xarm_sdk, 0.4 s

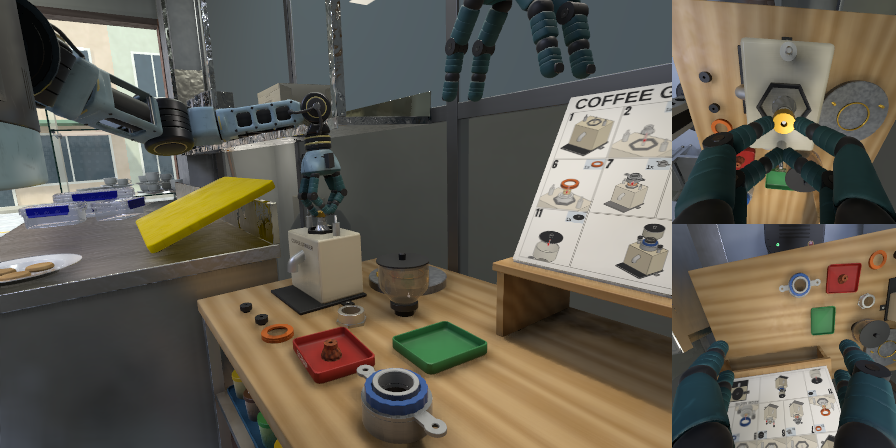R 564 -78 389, 0 0 -100, 0 100 0, 112, tips 19 -66 131, 19 66 131, -19 66 131, -19 -66 131. L 533 415 202, 2 -8 -100, 98 21 0, 18, tips 18 17 130, 19 -17 131, -19 -6 127, -19 5 127. Base. Camera 256 -387 324, 35 92 -18, 93 -36 -6
right.set_servo_cartesian([564.4, -78.3, 389.0, -179.9, -0.1, -180.0])
right.set_gripper_position(850)
right.move_thumb(18.6, -65.8, 131.2)
right.move_index(18.6, 65.7, 131.2)
right.move_middle(-18.6, 65.7, 131.2)
right.move_ring(-18.6, -65.7, 131.2)
left.set_servo_cartesian([533.0, 414.6, 201.6, -180.0, 4.7, 102.3])
left.set_gripper_position(133)
left.move_thumb(18.2, 16.9, 130.3)
left.move_index(18.6, -16.9, 131.0)
left.move_middle(-18.6, -6.3, 127.1)
left.move_ring(-18.6, 4.9, 126.8)
base.move(0.0, 0.0, 0.0)

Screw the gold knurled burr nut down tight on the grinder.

right.set_servo_cartesian([564.2, -78.0, 389.1, -179.9, -0.1, -180.0])
left.set_servo_cartesian([516.3, 420.5, 201.7, -180.0, 4.8, 43.8])
left.set_gripper_position(21)
left.move_thumb(18.2, 1.2, 124.3)
left.move_index(18.6, 7.9, 119.9)
left.move_middle(-18.6, 4.9, 121.5)
left.move_ring(-18.6, -6.1, 121.2)
base.move(-0.1, 0.0, 0.0)
